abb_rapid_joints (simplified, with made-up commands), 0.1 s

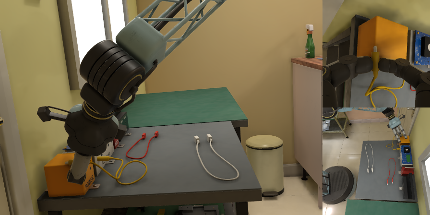R joints -8 89 16 34 111 -62 -36, 1035 38 877, 31 -61 -73, -26 -79 55, 5, tips 0 -16 157, 30 102 173, 0 12 159, -30 104 173. Torso joints 678. Camera 1006 782 1126, -22 -96 -20, -97 24 -10
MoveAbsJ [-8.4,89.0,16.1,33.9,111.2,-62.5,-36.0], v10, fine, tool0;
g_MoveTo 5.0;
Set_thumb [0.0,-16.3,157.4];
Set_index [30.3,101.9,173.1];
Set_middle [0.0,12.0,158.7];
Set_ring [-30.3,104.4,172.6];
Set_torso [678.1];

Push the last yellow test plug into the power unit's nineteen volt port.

MoveAbsJ [-8.1,84.8,15.7,42.4,110.4,-61.3,-31.0], v400, fine, tool0;
g_MoveTo 0.0;
Set_thumb [0.0,-2.7,149.5];
Set_index [30.3,96.9,175.1];
Set_middle [0.0,-6.4,147.8];
Set_ring [-30.3,108.8,169.2];
